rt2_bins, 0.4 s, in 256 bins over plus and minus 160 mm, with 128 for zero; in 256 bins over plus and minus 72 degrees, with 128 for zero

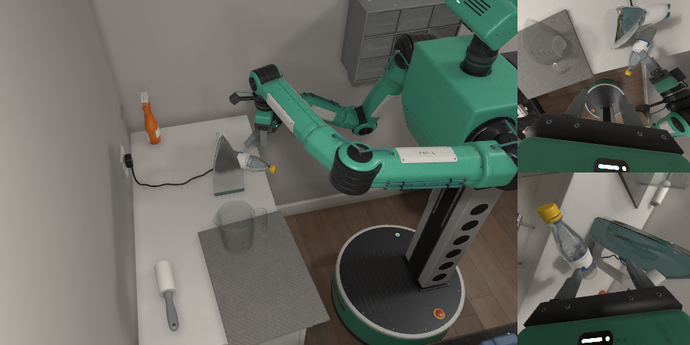R 610 -289 138, 73 20 -66, 44 60 67, 84. L 595 -129 316, -1 0 -100, -41 -91 0, 59. Camera 821 832 1237, -14 -66 -74, -98 22 -1

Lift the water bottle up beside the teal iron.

0 127 126 108 108 158 133 60 128 128 128 128 128 128 117
